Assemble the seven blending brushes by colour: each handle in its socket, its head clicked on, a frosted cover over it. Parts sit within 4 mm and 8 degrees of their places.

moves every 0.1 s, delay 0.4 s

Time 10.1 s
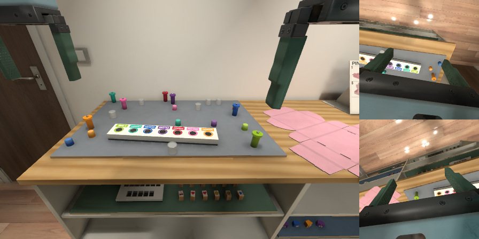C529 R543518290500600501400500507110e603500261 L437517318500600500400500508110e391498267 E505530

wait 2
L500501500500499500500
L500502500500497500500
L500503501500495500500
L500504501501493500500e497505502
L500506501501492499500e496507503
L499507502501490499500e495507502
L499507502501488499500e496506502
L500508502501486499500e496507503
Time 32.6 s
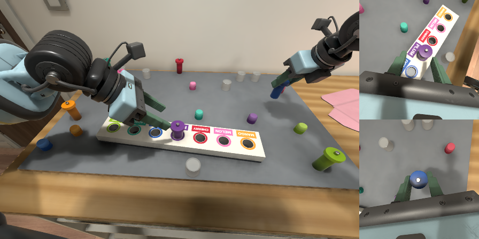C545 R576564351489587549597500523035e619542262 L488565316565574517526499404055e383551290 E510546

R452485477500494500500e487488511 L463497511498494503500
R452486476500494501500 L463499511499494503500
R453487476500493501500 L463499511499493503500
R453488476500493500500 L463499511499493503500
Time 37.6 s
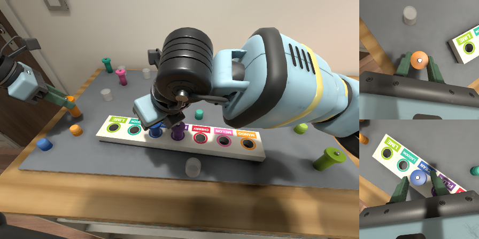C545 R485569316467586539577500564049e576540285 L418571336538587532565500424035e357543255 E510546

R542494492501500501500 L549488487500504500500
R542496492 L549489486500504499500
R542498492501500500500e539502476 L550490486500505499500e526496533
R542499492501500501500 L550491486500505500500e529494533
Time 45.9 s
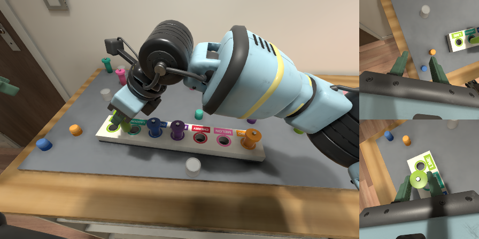C545 R463565316441579519531500595035e567542287 L402549322528587541582500443049e353537240 E510546

R479503508
R486504505
R493506503
R498506501
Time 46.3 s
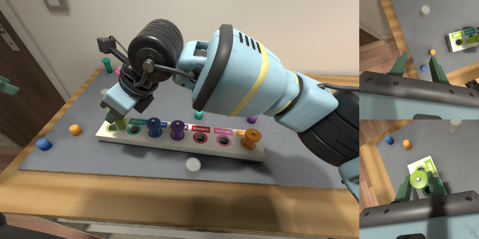C545 R457566319441579519531500595035e558541287 L402549322528587541582500443049e353537240 E510546

R500508500
R500510500
R500511500
R500511500
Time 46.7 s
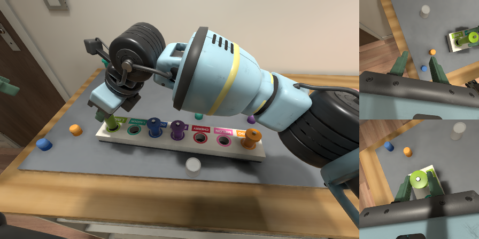C545 R451567321441579519531500595035e554542287 L402549322528587541582500443049e353537240 E510546

R500510500
R500507500
R500503500
R500501500
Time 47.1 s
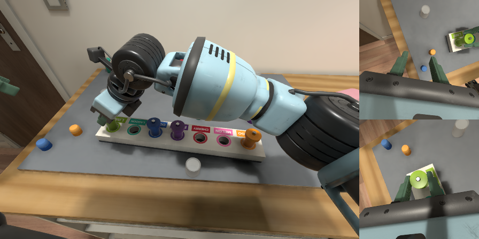C545 R451571321441579519531500595035e554544287 L402549322528587541582500443049e353537240 E510546

hold
hold
R500501500500500500514
hold
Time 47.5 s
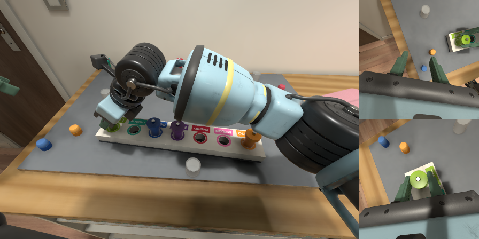C545 R451574321441579519531500595035e555546287 L402549322528587541582500443049e353537240 E510546

hold
hold
R501495500500501500500 L503500503500500499506
R502487500500503500500 L508501507501499499500
R509476503499506499496 L515502515502498499500
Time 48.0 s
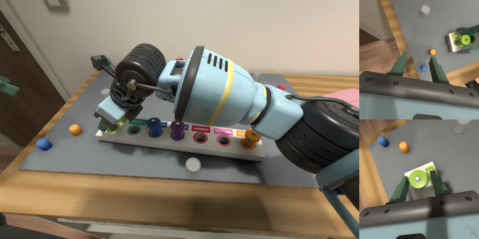C545 R451575321441579519531500595049e555546287 L402549322528587541582500443049e353537240 E510546

R520467506499509499500 L524503523503498499500
R532467511499511499500 L530503528503497499500
R543476515499512499500 L532503530503497499500
R549484518498513499500 L532504530503497498500e513502535
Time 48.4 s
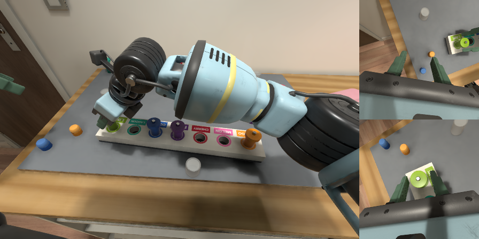C545 R453569322443579522536500593045e556542287 L406549325529586543583500444055e353537244 E510546

R550491519498513499500 L532504530503497498500
R550495519499513499500 L531503530504497499500
R551499520499513499500 L531504530504497499500
R552500520499513499500 L532504530504497498500
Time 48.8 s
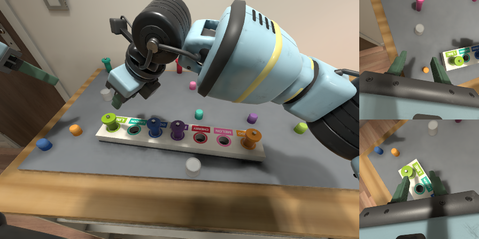C545 R470558327448580530552501585045e567536287 L419551338529583547585501447055e358539259 E510546

R551502520499512499500 L532503530504497498500
R551503520498512499500 L531503530503497498500
R551505520498513499500 L531504530503497499500
R551505520499513499500 L531504530504497499500e525501525
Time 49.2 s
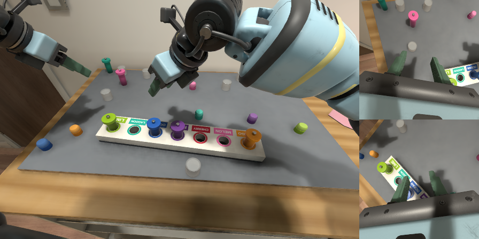C545 R489557335455581538566502575045e579535285 L431552350528581552587501451055e365541271 E510546

R551506519499513499500 L531504530504497498500
R552506519499513499500 L531503529504497498500
R551506520499513499500 L531504529503497499500
R551507520499513499500 L531504530503497499500
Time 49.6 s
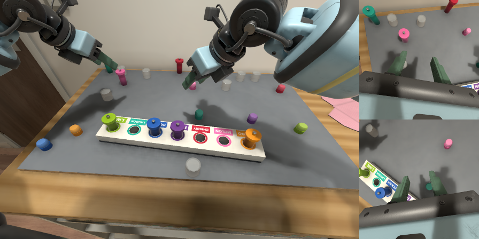C545 R511558343463582544579503561045e591536280 L444554363527578557589502455055e375543284 E510546

R551507520499513499500 L532504530504497498500
R550507519498512499500e513498491 L531505530504496498500
R551508519498513499500 L531505530504496498500
R550508519499513499500 L531504529504497499500
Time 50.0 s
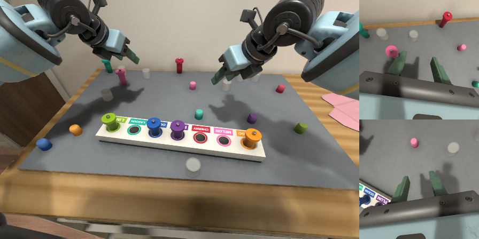C545 R534560352473583549589503545045e601538276 L458556376526574562591502459055e388543294 E510546

R551509519499513499500 L531505529504497499500
R550509519499513499500 L531505530503497498500
R550510519499513499500 L531506530503497498500
R550511519499513499500 L531506529504497498500
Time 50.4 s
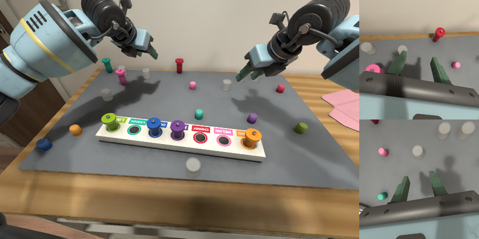C545 R556564360484585551596502527045e607538272 L472558389525570567593501464055e403544302 E510546

R550512519499513499500 L530508529504497498500
R546514517499512499500 L528509527504497499500
R541515515499511499500 L525511525503498499500
R531515512499509499500 L519512518503498499500
